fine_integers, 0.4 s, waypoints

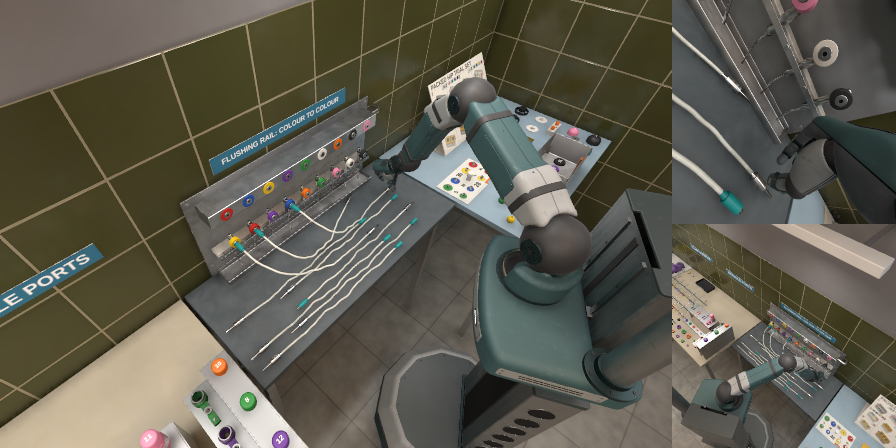R 437 -518 63, -17 -33 -93, 89 -46 0, 6, tips 15 31 124, 16 62 125, 6 43 74. Base. Camera 335 516 983, 18 -63 -75, -96 -28 1
43670,-51848,6343,24849,15061,-4716,643,1472,3121,12421,1562,6203,12515,642,4324,7449,0,0,0

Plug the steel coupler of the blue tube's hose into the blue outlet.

43130,-51566,1165,25034,15035,-4723,661,1472,3097,12425,1541,6271,12503,639,4315,7450,-3,0,-1
